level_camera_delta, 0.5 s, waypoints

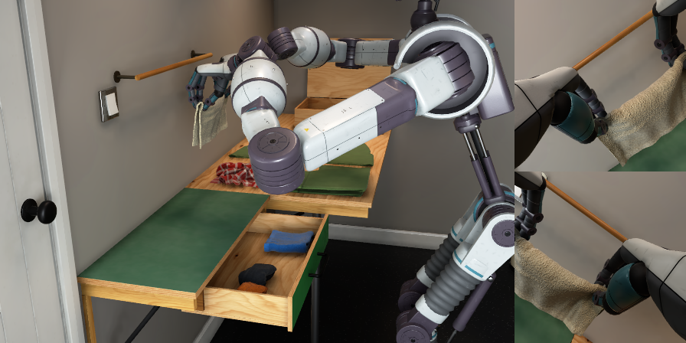R -119 325 1881, -41 91 6, -90 -42 11, 1, tips 22 48 152, 29 71 154, 6 68 154. L -173 327 1692, -39 90 18, 82 43 -38, 1, tips 21 -47 152, 29 -68 155, 6 -67 153. Base. Camera 1491, -1 31 95, 100 2 0

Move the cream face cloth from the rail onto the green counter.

R421656428500500500499t501514495i500490496m500493497 L419656428500500500501t501484494i500513495m500504498 B500500500
